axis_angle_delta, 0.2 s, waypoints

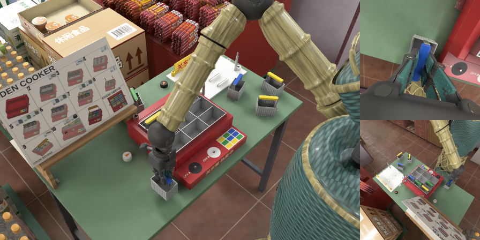R 567 136 123, 0 0 -100, -11 -99 0, 16. Base. Camera 79 664 1233, 41 -52 -75, -79 -61 0

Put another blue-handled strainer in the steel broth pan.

position: 0.7 -1.8 5.5; rotation: -0.01 0.00 1.00 2.0; gripper: 0.0
base: 0.0 0.0 0.0
